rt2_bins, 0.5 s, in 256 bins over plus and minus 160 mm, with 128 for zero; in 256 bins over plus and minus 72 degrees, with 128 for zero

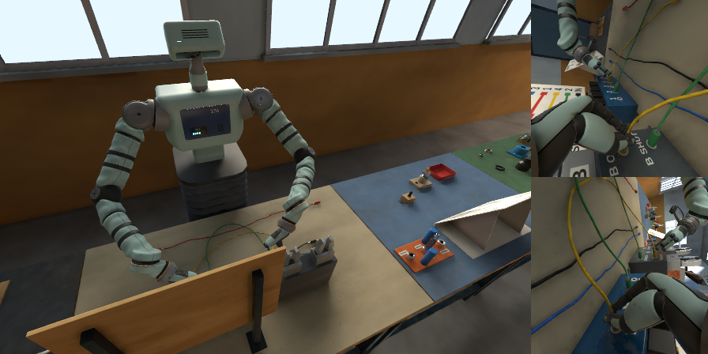R 559 -182 55, 54 3 -84, -1 100 3, 0, tips 16 30 104, 15 46 106, 5 37 60. L 557 106 106, 54 -2 -84, 0 100 -2, 0, tips 16 -31 105, 15 -47 106, 5 -37 59. Base. Camera 958 -119 863, -71 30 -64, 37 93 3

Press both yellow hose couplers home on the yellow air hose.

0 117 128 126 128 128 128 211 128 119 129 127 142 129 128 128 129 117 128 126 128 128 128 214 127 138 129 127 116 128 128 128 130 129 128 128
